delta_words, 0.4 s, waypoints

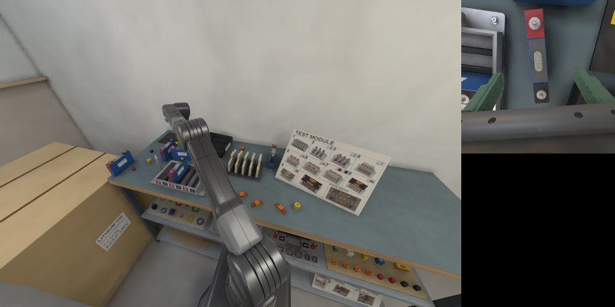R -302 549 809, -18 98 1, 7 0 100, 96. Base. Head 17 38. Camera 684, 0 62 79, 100 0 0

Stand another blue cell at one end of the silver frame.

R left 13 down 19 away 2 tipaway 0 B500500500 E499500
